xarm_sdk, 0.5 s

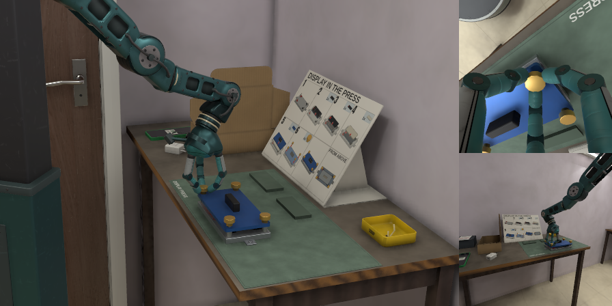R 378 -263 58, 0 -1 -100, 86 -51 1, 20, tips 0 -19 151, 15 9 151, -16 9 151. Base. Camera -1162 -755 731, 91 25 -34, 27 -96 2
arm.set_servo_cartesian([377.8, -263.0, 58.1, 179.6, 0.4, 59.5])
arm.set_gripper_position(113)
arm.move_thumb(0.0, -18.5, 151.1)
arm.move_index(15.4, 8.9, 150.8)
arm.move_middle(-15.7, 9.0, 151.0)
base.move(0.0, 0.0, 0.0)

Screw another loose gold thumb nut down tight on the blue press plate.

arm.set_servo_cartesian([376.8, -263.0, 58.8, 179.7, 0.1, -10.0])
arm.set_gripper_position(27)
arm.move_thumb(0.0, -5.2, 144.3)
arm.move_index(0.2, -0.2, 142.0)
arm.move_middle(-0.6, -1.0, 142.0)
base.move(0.1, 0.0, 0.0)
